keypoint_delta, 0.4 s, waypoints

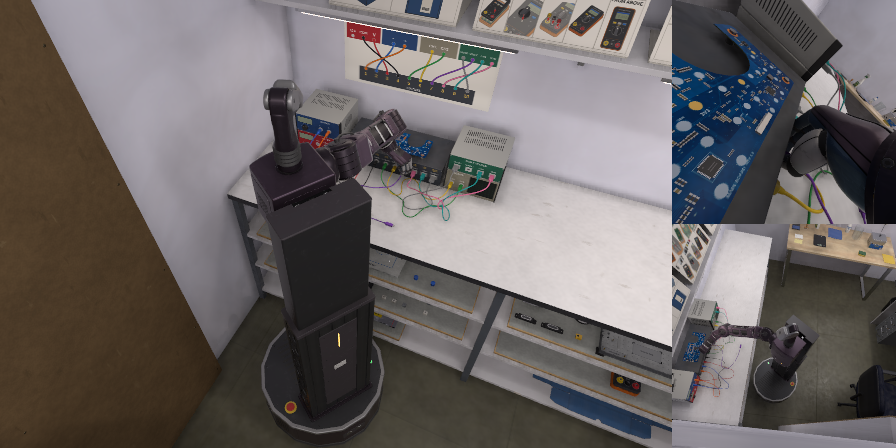R 229 1276 1378, 8 100 0, 89 -7 -45, 7, tips 9 32 103, 17 52 105, 3 52 106, -10 47 102, -23 47 92. Base. Camera 2125, -2 76 65, 100 3 0

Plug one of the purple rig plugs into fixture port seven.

R503499509501499487487500493t507520491i500488495m501491496r500499500l500500500 B500500500
